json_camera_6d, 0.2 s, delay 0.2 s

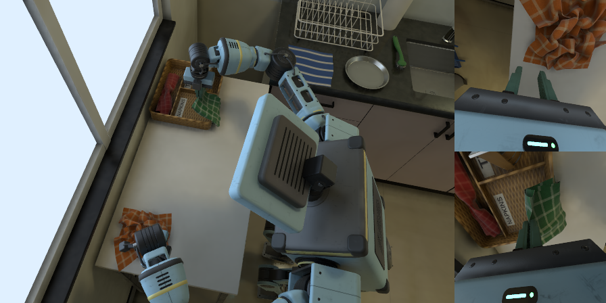R -114 -233 1343, -7 50 87, 98 20 -4, 3. L -220 337 1059, -8 49 87, 20 -85 49, 33. Base. Camera 1183, 7 -50 -87
{"right": {"position": [-0.114, -0.233, 1.343], "rotation": [0.195, -0.843, 0.500, 0.978, 0.204, -0.038], "gripper": 0.003}, "left": {"position": [-0.220, 0.337, 1.059], "rotation": [-0.977, -0.212, 0.035, 0.202, -0.846, 0.494], "gripper": 0.033}, "base": [0.000, 0.000, 0.000]}

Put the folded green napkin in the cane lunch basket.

{"right": {"position": [-0.154, -0.226, 1.369], "rotation": [0.196, -0.844, 0.499, 0.978, 0.206, -0.035], "gripper": 0.004}, "left": {"position": [-0.220, 0.337, 1.059], "rotation": [-0.977, -0.212, 0.035, 0.202, -0.846, 0.494], "gripper": 0.034}, "base": [0.000, 0.000, 0.000]}
